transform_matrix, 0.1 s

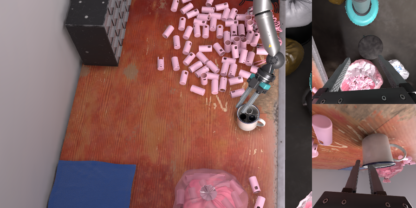R 408 -526 73, 61 -50 -61, 70 70 13, 22. L 339 -8 231, 0 0 -100, 0 100 0, 80. Camera 1262 -553 1720, -45 -17 -88, -13 98 -12
right matrix: -0.362 0.702 0.613 0.408 0.507 0.700 -0.502 -0.526 -0.782 0.129 -0.609 0.073; gripper: 0.022
left matrix: -1.000 0.000 0.000 0.339 0.000 1.000 0.000 -0.008 0.000 0.000 -1.000 0.231; gripper: 0.080

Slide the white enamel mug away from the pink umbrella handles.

right matrix: -0.365 0.698 0.616 0.407 0.504 0.705 -0.499 -0.526 -0.783 0.129 -0.609 0.073; gripper: 0.007
